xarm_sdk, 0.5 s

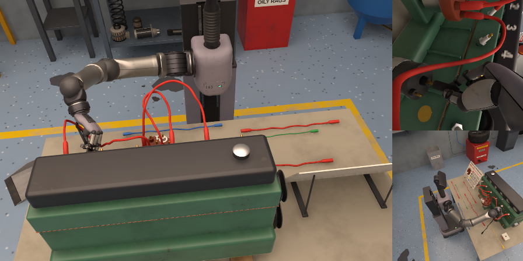R 556 -447 285, 58 -33 -75, 49 87 0, 0, tips 21 36 103, 18 57 108, 4 29 63, -8 30 84. Base. Camera 1294 -144 1102, -69 3 -72, 9 100 -4
arm.set_servo_cartesian([556.5, -446.6, 285.1, 180.0, 41.8, 150.7])
arm.set_gripper_position(0)
arm.move_thumb(20.9, 35.9, 102.9)
arm.move_index(18.2, 57.4, 107.6)
arm.move_middle(4.4, 28.7, 62.9)
arm.move_ring(-7.9, 29.6, 84.5)
base.move(0.0, 0.0, 0.0)

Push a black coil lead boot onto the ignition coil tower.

arm.set_servo_cartesian([556.1, -446.5, 267.8, 179.8, 41.6, 150.9])
arm.set_gripper_position(2)
arm.move_thumb(19.6, 49.5, 96.8)
arm.move_index(17.4, 42.7, 104.8)
arm.move_middle(4.4, 28.7, 64.5)
arm.move_ring(-7.9, 27.6, 81.9)
